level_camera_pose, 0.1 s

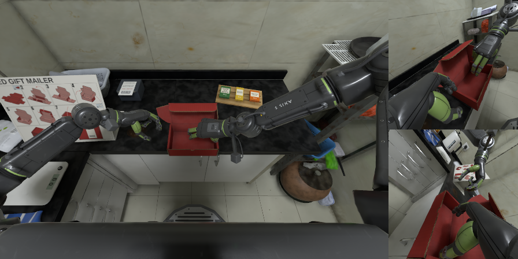R 38 527 322, -10 95 30, -98 -15 13, 89, tips 15 -6 124, 24 99 126, 6 98 125, -10 40 66, -21 39 59. L -162 483 322, 39 91 -14, -58 12 -80, 39, tips 15 -20 124, 24 -74 125, 6 -74 125, -10 -40 66, -21 -39 60. Base. Head 0 55. Camera 1412, 0 82 57, 100 0 0
R509632330490595530402485513089t500500500i500500500m500500500r500500500l500500500 L459621331539591486442512420039t500500500i500500500m500500500r500500500l500500500 B500500500 E500500

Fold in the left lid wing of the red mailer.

R507633332496595532400495502089 L457621332547587484453509412039r500499500l500501500
